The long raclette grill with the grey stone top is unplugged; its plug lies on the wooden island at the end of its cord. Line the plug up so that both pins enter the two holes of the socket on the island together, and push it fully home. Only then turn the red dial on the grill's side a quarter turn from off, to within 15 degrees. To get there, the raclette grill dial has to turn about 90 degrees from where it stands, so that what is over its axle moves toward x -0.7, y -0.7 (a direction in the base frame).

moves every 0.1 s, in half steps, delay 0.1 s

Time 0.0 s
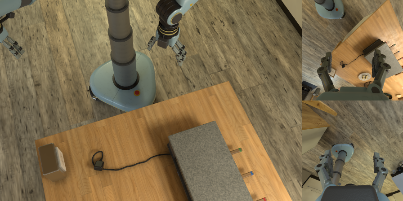C563 R351774449500600500409500543104e382743517 L517730415500600500590500457104e572636459

hold
R500502500 L500502500
R500508500e500508500 L500508500e500508500
R500516500e500518500 L499516502e502518501
R502524501e500526500 L501522503e502528501
R502530501e500532500 L502530501e502534501
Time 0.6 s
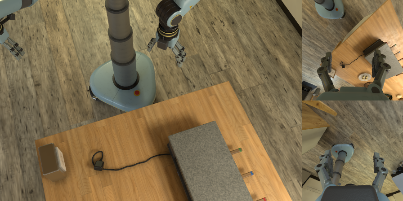C563 R351778448500600500409500542104e382747517 L517733415500600500590499457104e572639459

R501538503e500540500 L500538500e500540500
R499546502e500544500 L500546500e498544499
R500552500e501544503 L500552500e498544496
R500550500e501542503 L499550502e498544496
R500542500e500542500 L499542502e500542500
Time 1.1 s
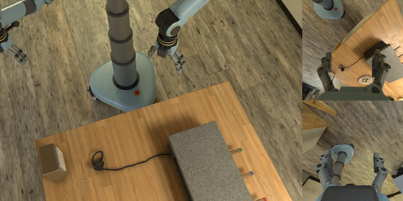C563 R351790448500600500409500542104e382758517 L517746415500600500590499457104e572651458

R500540500e500544500 L499540502e500544500
R499542502e500544500 L500542500e502546501
R500544500e500544500 L500542500e502546501
R500544500e500544500 L500542500e502544501
R502544501e502544501 L499544502e501544498
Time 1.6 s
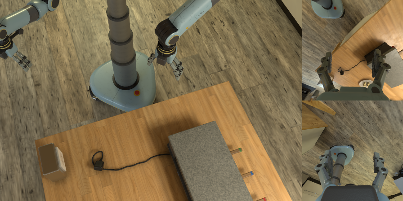C563 R351802448500600500409500542104e382770517 L517757415500600500590500457104e572663458

R501540503e500542500 L499542502e503544499
R500538500e500542500 L502538501e502544501
R500538500e498542499 L502536501e502544501
R500542500e500542500 L500542500e501544498
R500542500e500542500 L500542500e501544498
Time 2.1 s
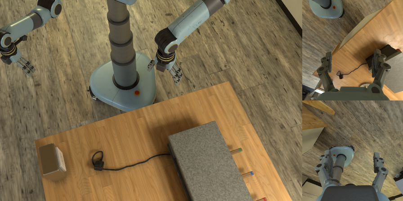C563 R351813448500600500409500542104e382781517 L517769415500600500590499457104e572674458

R500542500e500542500 L500540500e503544499
R500542500e500544500 L500540500e503546499
R499542502e500544500 L501542503e503548499
R501546503e500544500 L501542503e503546499
R501544503e500542500 L500538500e503544499
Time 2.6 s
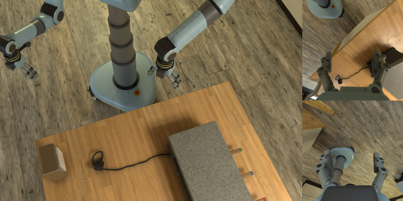C563 R351825449500600500409500542104e382793517 L517780415501600500590499457104e573687458

R502546501501500498500e500542500 L500540500e503544499
R502542501e499542497 L500538500e504546501
R501544503e500544500 L499538502e504548501
R501548503502500501500e500544500 L499540502e504548501
R501548503503500499500e501544498 L502540501e504550501
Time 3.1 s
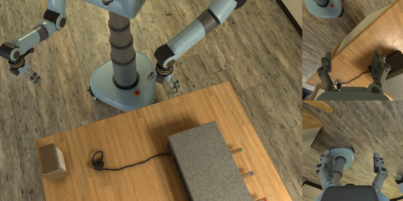C563 R351837449501600501409500543104e383804517 L517791415500600500590500457104e574699458

R501548503e500544500 L500542500e506550499
R501546503e500544500 L500540500e506550499
R502546504501500498500e500544500 L501538503e507552500
R502548504e500544500 L501538503e507552500
R501546503503500499500e500544500 L500536500e507552500
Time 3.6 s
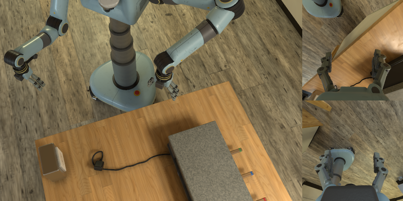C563 R352850450502600503409501543104e382816517 L517801415500600500590499457104e576713458

R501538503e499542497 L500530500e509556504
R502528501e499536497 L500522500e509550504
R502516501e499522497 L502514501e506530502
R500506500e498508499 Le502512501
hold
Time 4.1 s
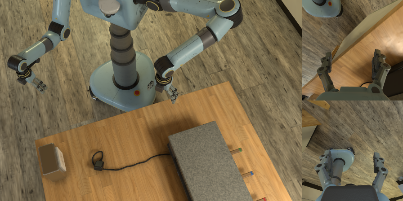C563 R352857450502600504409500543104e382823517 L517806415500600499590499457104e578724459

hold
R501502503
hold
L499500502
L498498496499502502500
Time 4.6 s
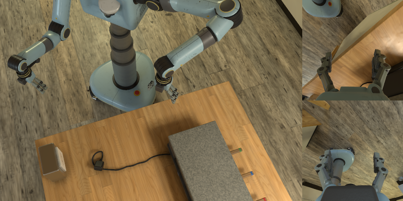C563 R352857450502600504409500543104e383823517 L517807415500600499590499457104e578723459

L493492483495506507500
R500500500 L486482461488514511500
L479470439481524514500
L472456417473530518500
L468436395462536520500
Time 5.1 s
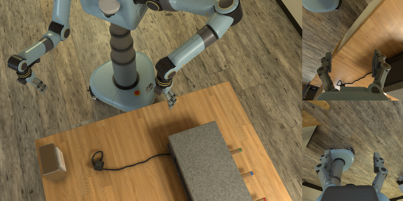C563 R352857450502600504409500543104e382823517 L513800403489599488582502443104e575717459

L468414378450542519500
L470392367440546517500
L472368361430546510500
L478346363421544501500
L484328372419540495500
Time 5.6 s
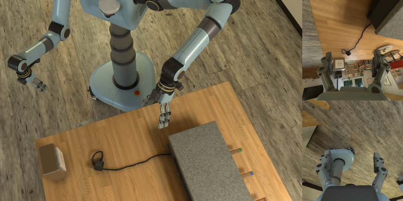C563 R352857450502600504409500542104e383823517 L505770369466578448553470421104e569705461

L491318387418536489500
L496318407418528485500
L500330430424520484500
L502352448435514484500
L503380463450510487500
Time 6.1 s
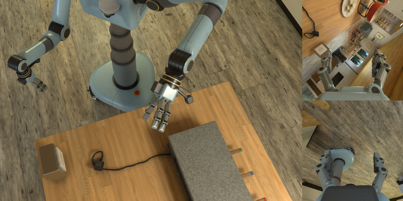C563 R352857450502600504409500542104e383823517 L503726347457537418528419449104e563695464

L503416478465506490500
L504456491482502495500
L502484497
hold
hold
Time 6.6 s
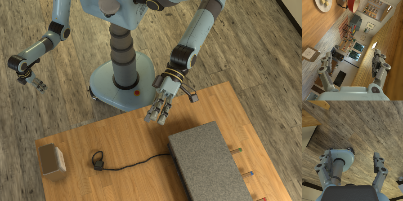C563 R352857450502600504409500543104e382823517 L503715344456525414523410462104e561693465

hold
L502500501
L507506505499500497500
L516520509501502491500
L524536514503506485500
L531552522503508478500
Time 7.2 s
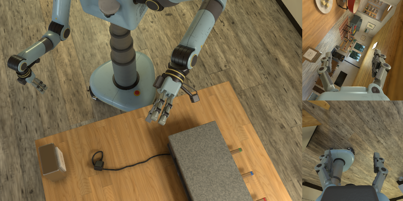C563 R352857450502600504409500543104e382823517 L505718345456528414518410461104e565697465

L535564527503512471500
L533576533502516465500
L525584537502520462500
L517586539500524461500
L505586538497528459500
